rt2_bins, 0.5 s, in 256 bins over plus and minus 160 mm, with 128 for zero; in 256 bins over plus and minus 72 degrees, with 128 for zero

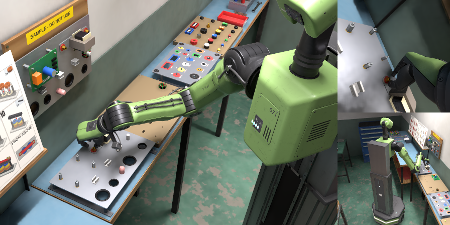R 436 -432 37, -18 -33 -93, 88 -48 0, 7, tips 15 31 124, 15 62 126, 7 43 75, -10 40 66. Base. Camera 717 537 1011, -39 -67 -63, -89 45 8

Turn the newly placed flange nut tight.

0 111 137 128 128 128 129 240 128 128 128 128 128 128 128 128 128 128 128 128 128 128 128
